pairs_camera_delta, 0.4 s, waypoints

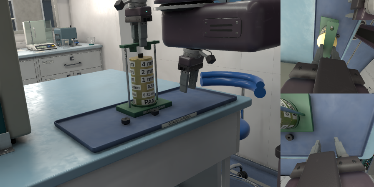R 181 -24 1085, -6 93 37, 68 -24 70, 48. L -1 -180 1021, 6 96 27, 60 18 -78, 27. Base. Camera 351, -6 -96 -27

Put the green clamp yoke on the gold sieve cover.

R: position x=+0 y=+0 z=+0 | L: position x=+0 y=+1 z=+1 grip=-10 | base forward=+0 left=+0 turn_left=+0.0
